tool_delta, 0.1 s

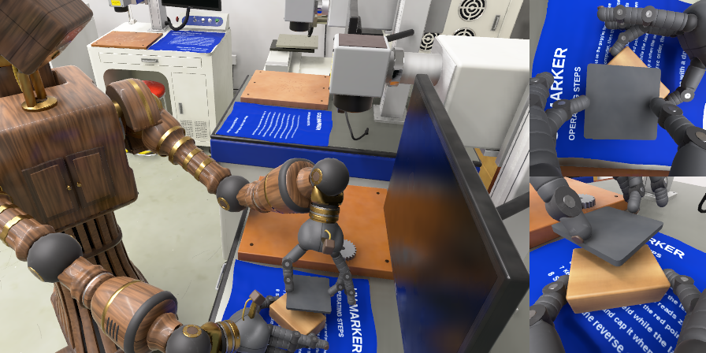R 65 708 488, 80 34 49, 55 -13 -82, 101, tips 0 -61 145, 23 100 131, 0 58 146, -23 100 131. L 108 652 524, -12 88 -46, -99 -8 11, 69, tips 0 47 145, 23 -77 145, 0 -39 141, -23 -78 145. Camera 702, 1 58 82, 100 -1 0

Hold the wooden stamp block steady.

R500500500500500500498t500501500i500500500m500499500r500500500 L510515518504499497485t500482498i500499499m500522495r500500500
